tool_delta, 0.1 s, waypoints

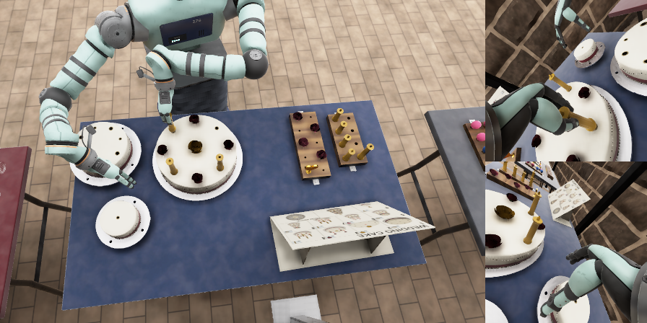R -340 923 340, 7 99 11, 85 -1 -53, 81, tips 13 -10 103, 18 89 104, 3 90 105. L -215 931 560, 0 100 0, -12 0 99, 12, tips 13 -25 104, 17 -49 105, 4 -51 105. Base. Camera 1117, 4 92 39, 100 -5 0

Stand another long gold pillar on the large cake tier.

R500500500500500500500t500500500i500500500 L500500518500500499488t501484495i500510496m500507497 B500500500
